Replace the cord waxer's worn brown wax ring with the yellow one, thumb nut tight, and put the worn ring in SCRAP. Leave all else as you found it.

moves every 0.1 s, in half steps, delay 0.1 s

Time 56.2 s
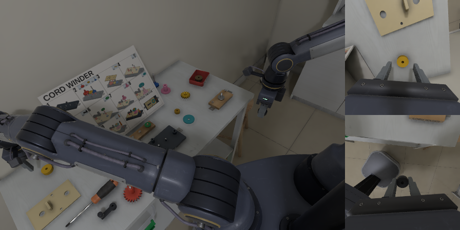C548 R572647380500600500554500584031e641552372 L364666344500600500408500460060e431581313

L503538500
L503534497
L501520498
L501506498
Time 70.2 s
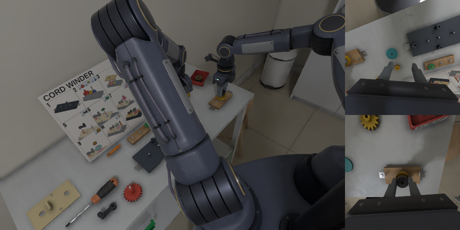C548 R544663429500600500569500572031e610580393 L493648396500600500408500460052e477540338

R501502498500600500500e491490498
R501502498500614500500
R501502498500620500500
R501502498500618500500e487488497
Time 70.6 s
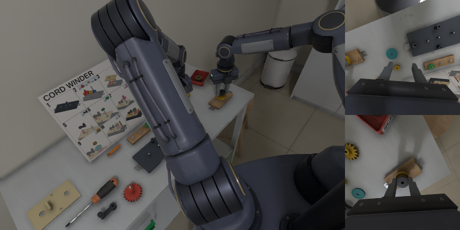C548 R544664429499600500600501506031e608577392 L493649396500600500408500460052e477540338

R501502498500618500500
R501502498500618500500
R501502498500618500500
R501500498500620500500e485488495
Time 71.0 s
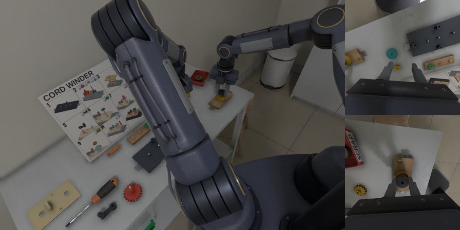C548 R544664429500600500571500430031e605573391 L493649396500600500408500460052e477540338

R501500498500618500500
R501500498500618500500
R501500498500620500500
R501500498500620500500
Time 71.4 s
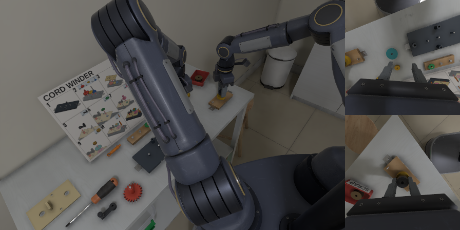C548 R544664429500600500495500400031e602569389 L493649396500600500408500460052e477540338

R501500498500616500500
R501500498500620500500e480488493
R501500498500618500500
R501500498500616500500
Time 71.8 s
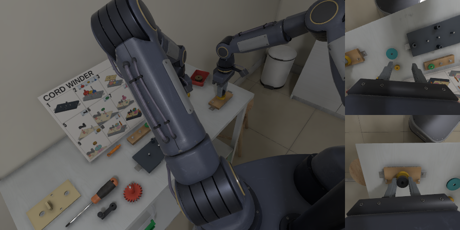C548 R544664429500600500423500436031e598565387 L493648396500600500408500460052e477540338

R501500498500618500500
R501500498500618500500
R501500498500618500500
R501500498500618500500e477492490
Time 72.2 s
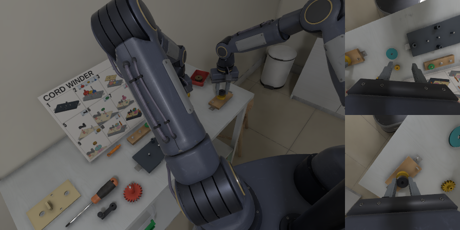C548 R544664429500600500401500514031e592562384 L493649396500600500408500460052e477540338

R501500498500618500500
R501500498500618500500
R501500498500618500500
R501500498500618500500
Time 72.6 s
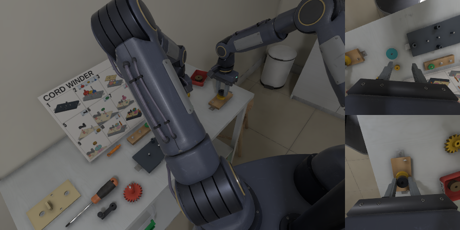C548 R544664428500600500444500583031e587559381 L493649396500600500408500460052e477540338

R501500498500618500500
R501500498500616500500e474496488
R501500498500618500500
R501498498500614500500
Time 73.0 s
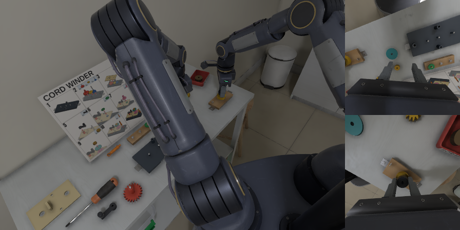C548 R544664428500600500524500597031e581557378 L493649396500600500408500460052e477540338

R501498498500602500500
R501498498500584500510e465500483
R501498498500548500509
hold
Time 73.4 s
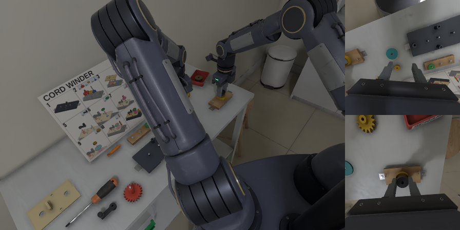C548 R544664428500600500573500568031e575557374 L493649396500600500408500460052e477540338

R500498500500502500500
hold
hold
hold
